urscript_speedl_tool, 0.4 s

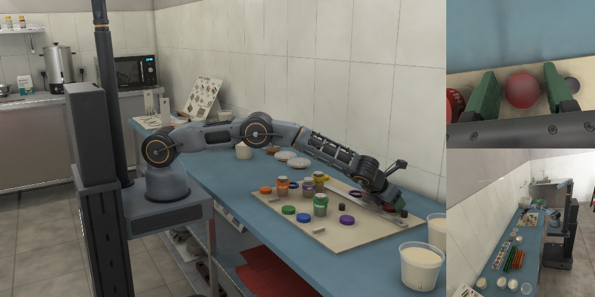R 519 557 1132, 62 72 31, 45 -1 -89, 54. Base. Camera 1390, -1 30 95, 100 4 0

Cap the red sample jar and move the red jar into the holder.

speedl(in_tool([0.001, 0.000, -0.001, 0.00, 0.00, 0.00]), a=5)
rq_move(164)
set_base([0.000, 0.000, 0.000])
